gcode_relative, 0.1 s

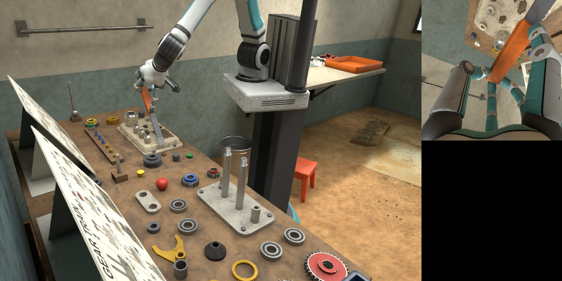R 537 88 214, 34 -62 -71, 93 13 34, 21, tips 0 -16 143, 91 -29 144, 13 20 146, -8 12 144, -89 -29 145. Base. Camera 588 1258 572, -24 -86 -45, -97 25 4

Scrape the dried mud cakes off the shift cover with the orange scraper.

G91 G1 X-0.6 Y2.9 Z-4.8 A0.0 B0.0 C0.0 S5.8
